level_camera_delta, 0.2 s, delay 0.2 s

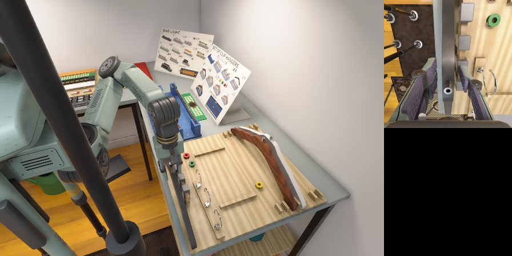R -83 570 473, 0 100 0, 94 0 33, 38. Base. Camera 681, -2 63 77, 100 3 0

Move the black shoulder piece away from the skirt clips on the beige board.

R500500500500500500462 B500500500
